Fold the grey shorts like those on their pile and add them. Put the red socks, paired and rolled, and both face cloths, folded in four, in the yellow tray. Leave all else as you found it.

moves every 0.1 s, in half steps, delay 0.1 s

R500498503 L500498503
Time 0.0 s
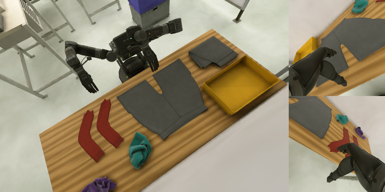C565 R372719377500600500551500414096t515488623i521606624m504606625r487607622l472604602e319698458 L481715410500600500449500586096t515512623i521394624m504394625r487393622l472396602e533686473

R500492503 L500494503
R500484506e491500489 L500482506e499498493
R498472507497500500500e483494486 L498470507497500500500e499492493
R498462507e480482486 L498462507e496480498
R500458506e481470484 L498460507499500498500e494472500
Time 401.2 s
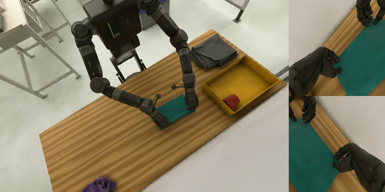C565 R499734306506600495578493438020t515530625i521565626m504565626r487561623l471563611e402672348 L545734334501600496485504599028t515475624i521431625m504431625r487431622l472429609e537680438

R448440526495496491500m500513499l502517498 L477472522501530502500t500518500i500483500m500482500r500484500l501484500
R444442527495496491500m500510499r500510499l502510498 L479476518500530500500t500518500i500482500m500483500r500479500l501485498
R441446527495496491500 L479480518502530499500t500514500i500486500m500486500r500484500l500490497
R440450528494498490500 L476480518503530500500t500509500r500489499l499492497
R435454529495498491500l500501500 L473482518501530502500
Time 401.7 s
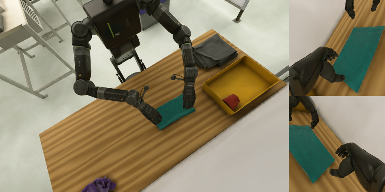C565 R484717313516598488579481442060t515510624i521584626m504584625r487585622l473586609e379670346 L538727339500600497516503599082t515502624i521404626m504405626r487405622l473407608e541678442

R435458529495498491500 L472482516500530500500
R434460527494498492500 L470484515500530500500
R432464529495496494500 L469486513501530502500
R430468528496496493500e418470518 L468488512503530500500
R427470528496498493500e419466522 L465488511502530499500
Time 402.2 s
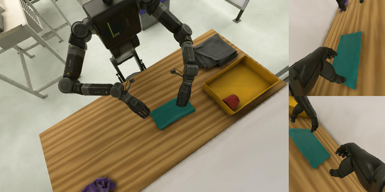C565 R468708319523596484579472445060t515509624i521584626m504584625r487585622l473587609e356665350 L531724343500600498540502591084t515503624i521404625m504404625r487403621l472403606e542677442

R425476529496498493500 L462488511500530500500
R428478530495498494500 L464490510501528502500
R427482528495498494500 L462492508501528502500
R425484529496498493500 L460494508502530499500
R425488529496498493500 L458494507502530499500
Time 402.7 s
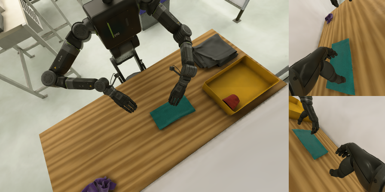C565 R446701327530593480577464448060t515509624i521584626m504584625r487585622l473587609e335655360 L519722345500600499566501575084t515503624i521404625m504404625r487403621l472403606e540677439

R424490528495498494500 L457494505500530500500
R427492528495498494500 L456496504500530500500
R431496527496498495500 L459496504501528502500
R459498519 L474498504501516502500
R487498509502498499500
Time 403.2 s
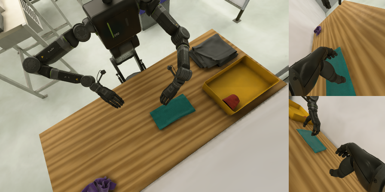C565 R428700334535591476576458451060t515509624i521584626m504584625r487585622l473587609e321638372 L509721345500600500582501557084t515503624i521404625m504404625r487403621l472403606e536676433

hold
R503498500500500500500 L501498502500500500500
R501498502
hold
B501500500
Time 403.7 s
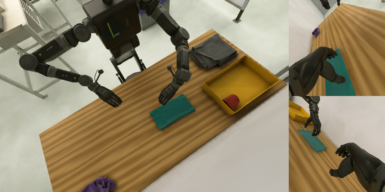C565 R428700334536591477576458451060t515509624i521584626m504584625r487585622l473587609e321638372 L509721345500600500583500556084t515503624i521404625m504404625r487403621l472403606e536676433

B509500500
B522500501
B535500501
B543500501
B541500501
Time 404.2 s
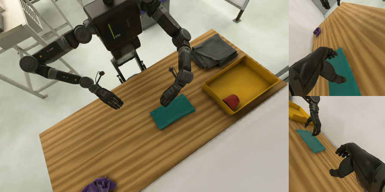C565 R433700325536590477576457451060t515509624i521584626m504584625r487585622l473587609e328638360 L514721337500600499583500556084t515503624i521404625m504404625r487403621l472403606e543676421

B533500501
B520500501
hold
hold
hold
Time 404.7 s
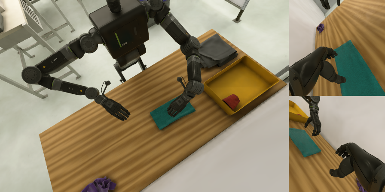C565 R441700314536591477576458451060t515509624i521584626m504584625r487585622l473587609e333637352 L522721326500600500582500557084t515503624i521404625m504404625r487403621l472403606e549677415

hold
hold
hold
hold
L501496504
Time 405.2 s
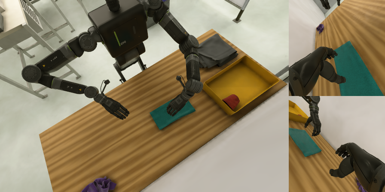C565 R441700314536591477576458451060t515509624i521584626m504584625r487585622l473587609e333638352 L522722326499600500582500557084t515503624i521404625m504404625r487403621l472403606e548676414

hold
hold
L497520500500504500500
L494542500498506501500
L491550502498508501500
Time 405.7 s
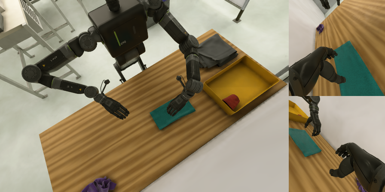C565 R440700314536591477576458451060t515509624i521584626m504584625r487585622l473587609e333638352 L521726326499600500584501555084t515503624i521404625m504404625r487403621l472403606e547678414

L493548501498508501500
L493546501498508501500
L494546502500506500500
L494534502500504500500
L498522501
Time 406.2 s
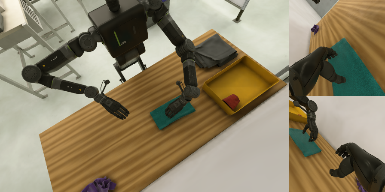C565 R440700314536591477576458451060t515509624i521584626m504584625r487585622l473587609e333638352 L519738326498600500587502550084t515503624i521404625m504404625r487403621l472403606e541681412

L501518502
L501518502
L500518503
L500516503
L501510502
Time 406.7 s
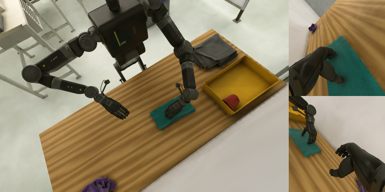C565 R441700314536591477576458451060t515509624i521584626m504584625r487585622l473587609e333638352 L519743326498600499587502549084t515503624i521404625m504404625r487403621l472403606e539683411

hold
hold
Lt500499500
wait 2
Lt500493500i500505500m500505500r500506500l501504502
hold
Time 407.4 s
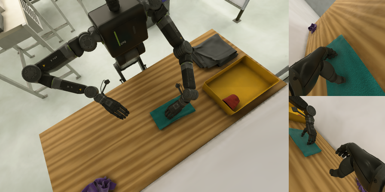C565 R440700314536591477576458451060t515509624i521584626m504584625r487585622l473587609e333638352 L519743326498600499587502549083t515503624i521405625m504404625r487404621l472403606e539683411

Lt500493500r500506500
Lt500493500i500505500m500505500r500506500l500503501
Lt500493501i500505500m500505500r500506500l500503501
Lt500493501i500505500m500505500r500506500l500505501
Lt500493500i500506500m500505500r500505500l500507501
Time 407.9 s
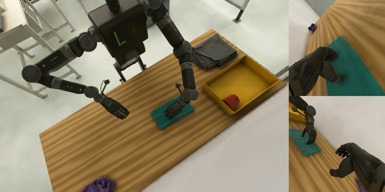C565 R440700314536591477576458451060t515509624i521584626m504584625r487585622l473587609e333638352 L519743326498600499587502549070t515496624i521411625m504411625r487414621l473410609e539683411

L501504504t500495500i500506500m500505500r500505500l500507501
Lt500495500i500506500m500505500r500505500l500505500
Lt500495500i500506500m500505500r500505500l500504500
Li500506500m500505500r500505500l500504500
Lt500495500i500505500m500505500r500505500l500504500
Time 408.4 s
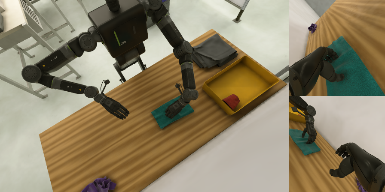C565 R440700314536591477576458451060t515509624i521584626m504584625r487585622l473587609e333638352 L518743326498600499587502549058t515491624i521418625m504417625r487423621l473420609e539683411

Lt500494500i500505500m500505500r500505500l500504500
Li500505500m500505500r500505500l500504500
Lt501494500i500505500m500505500r500505500l500504500
Lt501495500i500505500m500505500r500505500l500504500
Lt501494500i500505500m500505500r500504500l500504500
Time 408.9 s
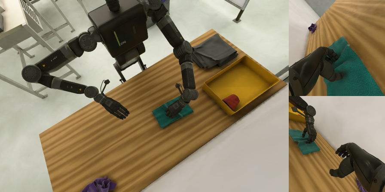C565 R440700314536591477576458451060t515509624i521584626m504584625r487585622l473587609e333638352 L518743326498600499587502549049t515487624i521423625m504423625r487430621l473426609e539683411

Li500505500m500505500r500504500l500505500
Lt500494500i500505500m500504500r500505500l500505500
Li500505500m500505500l500505500
Lt500494500i500505500r500505500l500505500
Lt500494500i500505500m500504500r500505500l500505500
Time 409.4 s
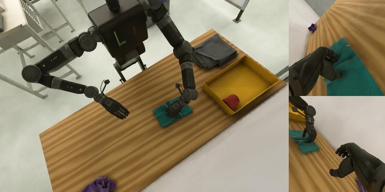C565 R440700314536591477576458451060t515509624i521584626m504584625r487585622l473587609e333638352 L518743326498600499587502549038t515482624i521430626m504430625r487437621l472434609e539683411

Lt500494500i500506500m500504500r500505500l500505500
Lt500494500i500506500m500504500r500505500l500505500
Lt501493500i500506500m500504501r500505500l500505500
Lt501493500i500507500m500504501r500505500l500506500
Lt501492499i500507499m500505500r500506500l500506500
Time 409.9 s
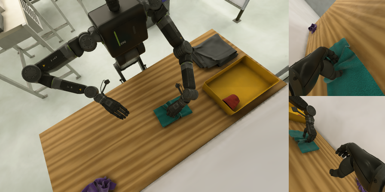C565 R440700314536591477576458451060t515509624i521584626m504584625r487585622l473587609e333638352 L518743326498600499587502549027t515478625i522437626m504435626r487443622l472442609e539683411

Lt500492499i500508499m500506499r500506500l500506500
Lt500496499i499508499m500506499r500506499l500506500
Lm500505500r500507499l500506500
Li500507499m500505500r500506500
Li500507499m500505500
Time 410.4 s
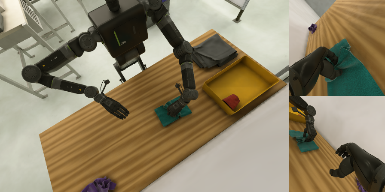C565 R440700314536591477576458451060t515509624i521584626m504584625r487585622l473587609e333638352 L518743326498600499587502549019t515477625i521444626m504442626r487451622l472451610e539683411

Li500507499m500506500
Li500507499m500506500
Li500502499m500506499
Lm500507499
Lt501489498i499505498m500503498
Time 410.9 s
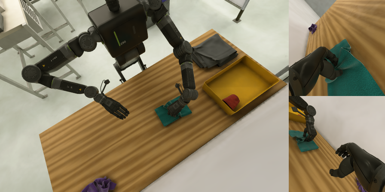C565 R440700314536591477576458451060t515509624i521584626m504584625r487585622l473587609e333638352 L518743326498600499587502549017t514478625i521446626m504447626r487453622l472451609e539683411

Lt502479496i499511497m501505497
Lt503470492i498516494m501507496
Lt503468490i498517493m501508496
Li499517493m501509496
Lt504470490
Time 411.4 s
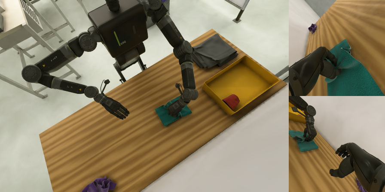C565 R440700315536591477576458451060t515509624i521584626m504584625r487585622l473587609e333638352 L518743326498600499587502549011t513474624i517449625m504447626r487452622l472451609e539683411

Lt505469490m500509496
Li502517493m500510496
hold
Lt505468490m501510496
Lt505468489
Lt504467489m500510495
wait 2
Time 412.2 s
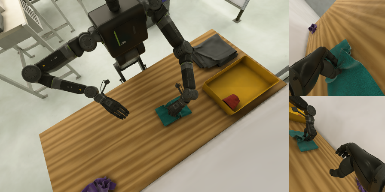C565 R440700314536591477576458451060t515509624i521584626m504584625r487585622l473587609e333638352 L518743326498600499587502549010t513474625i520450625m504449626r487452622l472451609e539683411

hold
hold
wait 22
L504494505
L504480505
L503470503
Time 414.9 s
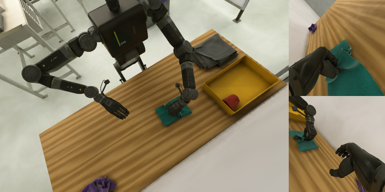C565 R441700314536591477576458451060t515509624i521584626m504584625r487585622l473587609e333638352 L519740326499600499587502549009t513474625i520450625m503449626r487452622l472451609e540683411

L501466502m502510495
L501464502
L501464502
L501466502
L501468502
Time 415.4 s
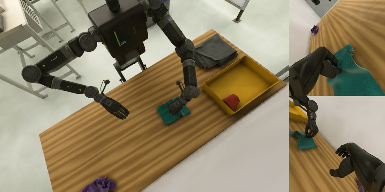C565 R440700314536591477576458451060t515509624i521584626m504584625r487585622l473587609e333638352 L519732326499600499587502549009t513474625i520450625m503449626r487452622l472451609e543680412

L500480503
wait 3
L501498502
hold
hold
L500494503
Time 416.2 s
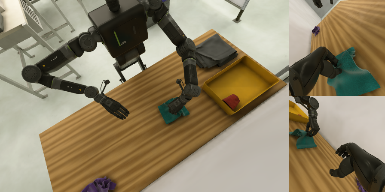C565 R440700314536591477576458451060t515509624i521584626m504584625r487585622l473587609e333638352 L519730326498600499587502549009t513474625i520450625m503449626r487452622l472451609e544680412

L500478503e510490502
L500462503e515484503
L500452503
L500450506
L500452506
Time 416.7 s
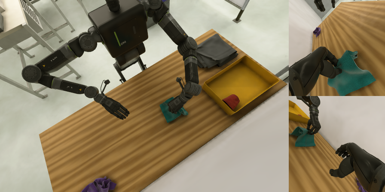C565 R441700314536591477576458451060t515509624i521584626m504584625r487585622l473587609e333638352 L518722326499600499587502549009t513474625i520450625m503449626r487452622l472451609e547676412

L500454503
L500452503
L500452506
L500452506
L501452504
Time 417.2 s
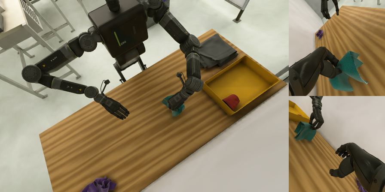C565 R441700314536591477576458451060t515509624i521584626m504584625r487585622l473587609e333638352 L518709327499600499587502549009t513474625i520450625m503449626r487452622l472451609e550672412

L500452503
L498452504
L498452504
L500454506
L501472504
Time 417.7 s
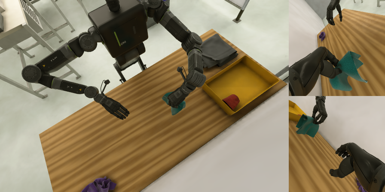C565 R441700314536591477576458451060t515509624i521584626m504584625r487585622l473587609e333638352 L518696327498600499587502549009t513474625i520450625m503449626r487452622l472451609e551667411

L500490503
hold
hold
hold
hold
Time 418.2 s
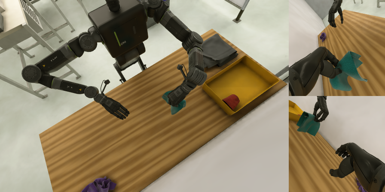C565 R441700314536591477576458451060t515509624i521584626m504584625r487585622l473587609e333638352 L518695327498600499587502549009t513474625i520450625m503449626r487452622l472451609e552667410

L503498503
L504498505
hold
hold
hold
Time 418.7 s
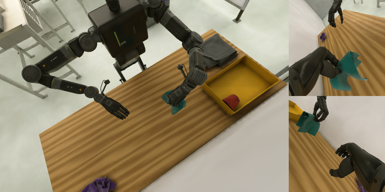C565 R441700314536591477576458451060t515509624i521584626m504584625r487585622l473587609e333638352 L518695328498600499587502549009t513474625i520450625m503449626r487452622l472451609e552667411

hold
hold
hold
hold
hold
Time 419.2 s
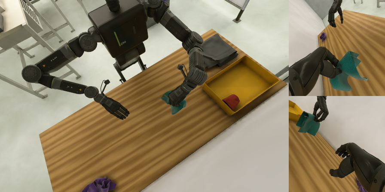C565 R441700314536591477576458451060t515509624i521584626m504584625r487585622l473587609e333638352 L518695328498600499587502549009t513474625i520450625m503449626r487452622l472451609e552667411

hold
hold
hold
hold
hold
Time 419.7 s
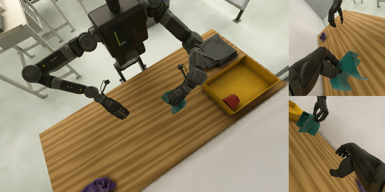C565 R441700314536591477576458451060t515509624i521584626m504584625r487585622l473587609e333638352 L518695328498600499587502549009t513474625i520450625m503449626r487452622l472451609e552667411

hold
hold
hold
R514496504500490500500 L499494480500492500500
R525492505500478500500 L498490457500482500500
R530490501500474500500 L496490449500478500500
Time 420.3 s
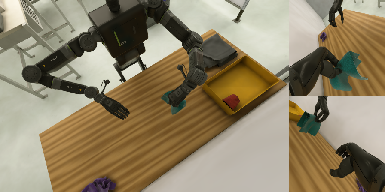C565 R443700315537591479579458455060t515509624i521584626m504584625r487585622l473587609e334640351 L518694324498600499585502553009t513474625i520450625m503449626r487452622l472451609e550665408

R531490502500474500500 L496490449499478498500
R531490505500476500500 L498488452499480498500
R528490505500476500500 L499488456497482500500
R518492506499484498500 L498492473498488501500
R508494506499492498500 L498496491500494500500t506467489
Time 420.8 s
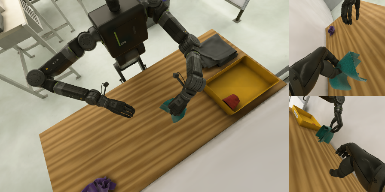C565 R450698315541591488587458475060t515509624i521584626m504584625r487585622l473587609e338643347 L517692310498600499573502568009t511474625i520450625m503449626r487451623l472451609e544661400

hold
hold
hold
Lm502511495
R503498503
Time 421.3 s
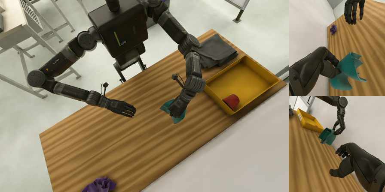C565 R450698315541590489587457476060t515509624i521584626m504584625r487585622l473587609e338643347 L517692310499600499573502569009t511474625i520451625m503449626r487451623l472451609e544661400

Lr501502499
R503498503
hold
hold
hold
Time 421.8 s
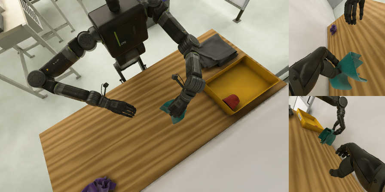C565 R451698315541591489587457476060t515509624i521584626m504584625r487585622l473587609e338643347 L517692310499600499573502569009t512474625i520451625m505449627r487451623l472451609e544661400

B500503499
B499510497
B499520494
L506496508 B498530491
B497539488
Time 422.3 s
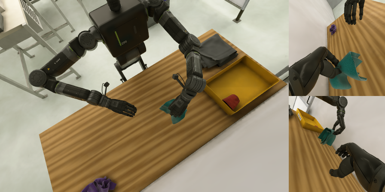C565 R453698318541590489587457475060t515509624i521584626m504584625r487585622l473587609e343644353 L519692312499600499574501568009t512474625i520451625m505449627r487451623l472451609e550661403

B497548486
R504498507 B497555484
B497559483
B496563481
B496566480
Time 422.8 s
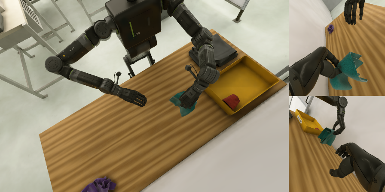C565 R471698335540591486585457470060t515509624i521584626m504584625r487585622l473587609e363644377 L536692325499600499577502563009t512474625i520451625m505449627r487452623l472451609e573661414

B496567480
B496567480
B496565481
B497560482
B497557483
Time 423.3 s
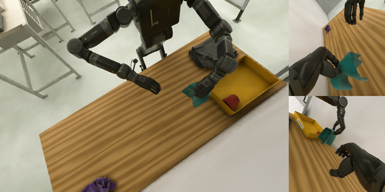C565 R494698354539591483583458463060t515509624i521584626m504584625r487585622l473587609e389644404 L558692340498600499582502557009t513474625i520451625m505449627r487452622l472451609e601661425

B497549485
B497542488
B498533490
B499524493
B499514496
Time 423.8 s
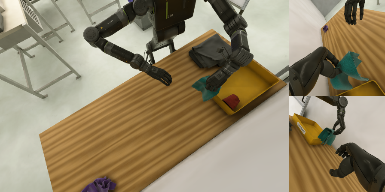C565 R510697366538591481581458459060t515509624i521584626m504584625r487585622l473587609e405644419 L574692348498600499585502553009t514474625i520450625m505449627r487452622l472451609e617661430

hold
hold
hold
hold
hold
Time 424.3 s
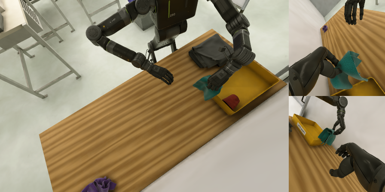C565 R510698366538590481581457459060t515509624i521584626m504584625r487585622l473587609e406644420 L573692348499600499585501553009t514474625i520450625m505449627r487452622l472451609e618661431

hold
hold
hold
hold
hold
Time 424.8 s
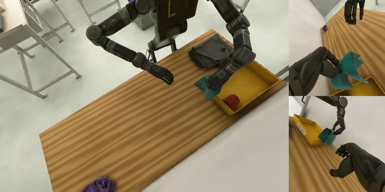C565 R510698366538590481581457459060t515509624i521584626m504584625r487585622l473587609e406644420 L574692348499600499585502553009t514474625i520450625m505449627r487452622l472451609e618661431

hold
hold
hold
hold
hold
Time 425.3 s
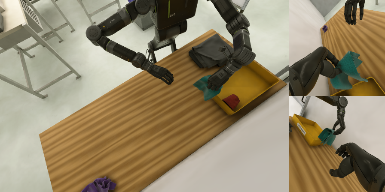C565 R510698366538591481581457459060t515509624i521584626m504584625r487585622l473587609e406644420 L574692348499600499585502553009t514474625i520450625m505449627r487452622l472451609e618661431

hold
hold
hold
hold
hold
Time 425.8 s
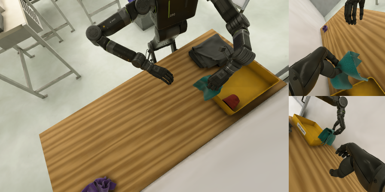C565 R510698366538591481581457459060t515509624i521584626m504584625r487585622l473587609e406644420 L574692348499600499585502553009t514474625i520450625m505449627r487452622l472451609e618661431

hold
hold
hold
hold
hold
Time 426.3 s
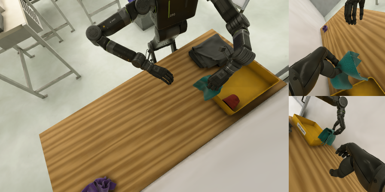C565 R510698366538591481581457459060t515509624i521584626m504584625r487585622l473587609e406644420 L574692348499600499585502553009t514474625i520450625m505449627r487452622l472451609e618661431

hold
hold
hold
hold
hold
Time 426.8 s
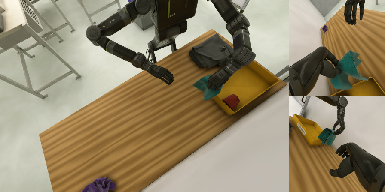C565 R510698366538591481581457459060t515509624i521584626m504584625r487585622l473587609e406644420 L574692348499600499585502553009t514474625i520450625m505449627r487452622l472451609e618661431

hold
hold
R507496505 L491504489498500501500
R514494507501500502500 L482510476497500503500
R515494505 L480514470498500504500
R514494507500498503500 L482520473497498505500
